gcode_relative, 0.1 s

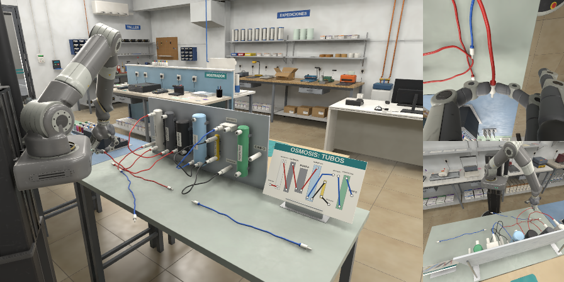R 202 554 132, -10 25 -96, -94 -35 1, 6, tips 0 -17 157, 30 101 174, 0 13 160, -30 104 173. Base. Camera 224 -1013 670, 34 89 -31, 93 -36 -1

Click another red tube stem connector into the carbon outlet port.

G91 G1 X2.7 Y-13.6 Z19.4 A-1.2 B-1.0 C-5.7 S0.0
M100 (thumb) 0.0 1.6 -1.9
M100 (middle) 0.0 -3.0 -3.4
